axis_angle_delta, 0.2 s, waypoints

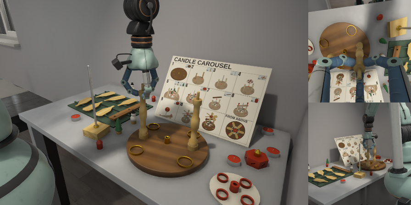R 339 -136 174, 0 0 -100, 63 78 0, 21, tips 0 -19 131, 16 9 132, -15 10 132. Base. Camera -108 -474 399, 76 51 -40, 55 -83 1

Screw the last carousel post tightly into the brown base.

position: -0.1 0.0 0.0; rotation: 0.01 -0.01 -1.00 51.3; gripper: 0.6; thumb: 0.0 0.5 -0.2; index: -0.7 -0.3 -0.4; middle: 0.7 -0.5 -0.5
base: 0.0 0.0 0.0
